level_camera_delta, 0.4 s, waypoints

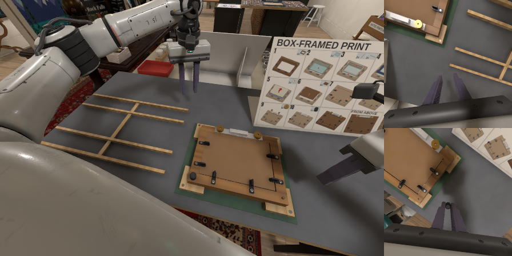R 332 337 128, 1 100 0, 96 -1 29, 17. L -11 328 473, 0 100 -1, -97 0 -22, 36. Base. Camera 421, 0 77 64, 100 0 0

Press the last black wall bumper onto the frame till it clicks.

R409504468500500501483 L500500500 B500500500
